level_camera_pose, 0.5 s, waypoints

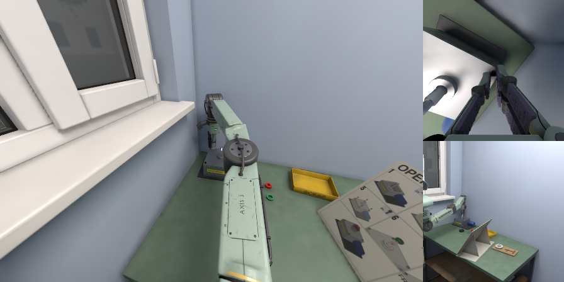R 6 433 677, -2 100 1, -27 -2 96, 9. Base. Camera 535, 0 51 86, 100 0 0
R502608419498600501473498596009 B500500500

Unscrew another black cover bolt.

R501608420498600501403498524007
